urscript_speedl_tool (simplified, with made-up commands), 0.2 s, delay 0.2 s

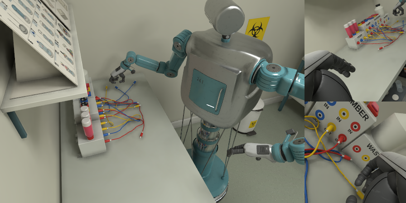R -245 882 1267, -3 99 12, -98 0 -19, 11, tips 17 29 106, 18 66 107, 6 43 74. L 367 727 537, -9 92 37, 98 15 -14, 96, tips 15 12 123, 21 -106 124, 4 -106 125. Base. Camera 978, 0 64 77, 100 0 0

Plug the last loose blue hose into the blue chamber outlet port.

right: speedl(in_tool([-0.022, 0.003, 0.026, 0.00, 0.39, 1.45]), a=5)
right: rq_move(225)
right: set_thumb([0.000, 0.000, 0.000])
right: set_index([0.000, 0.000, 0.000])
right: set_middle([0.000, 0.000, 0.000])
left: speedl(in_tool([0.000, 0.000, 0.000, 0.00, 0.00, 0.00]), a=5)
left: rq_move(0)
left: set_thumb([0.000, 0.000, 0.000])
left: set_index([0.000, 0.000, 0.000])
left: set_middle([0.000, 0.000, 0.000])
set_base([0.000, 0.000, 0.00])
